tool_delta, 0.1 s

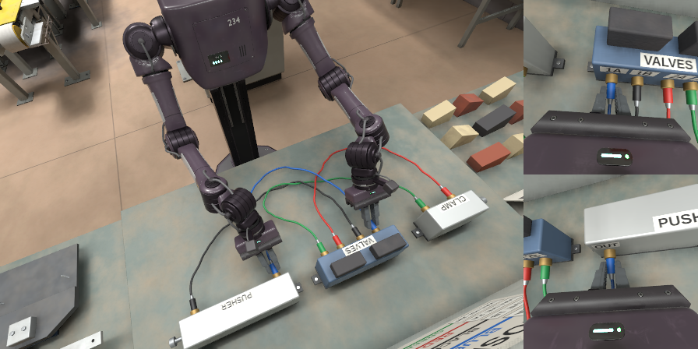R -47 723 171, 32 80 -50, -92 14 -37, 14. L 238 726 286, 18 81 -56, -93 -5 -37, 15. Base. Camera 783, -9 84 54, 99 10 0

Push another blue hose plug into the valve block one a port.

R500499500500500500510 L501500499500500500512 B500500500
